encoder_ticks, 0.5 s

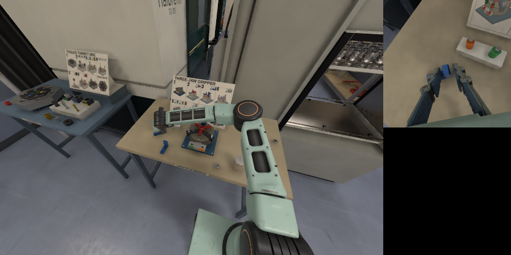R joints -6 80 76 96 63 -61 74, 481 517 43, 45 37 -81, 64 -77 0, 30. Torso joints 374. Base. Head 17 47. Camera -4 159 660, 66 20 -73, 30 -95 0
1976,2955,2911,3141,2769,1359,2890,30,374,0,0,2048,2245,2579

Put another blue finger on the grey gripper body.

1978,2955,2911,3141,2770,1359,2888,1,374,0,0,2048,2245,2579
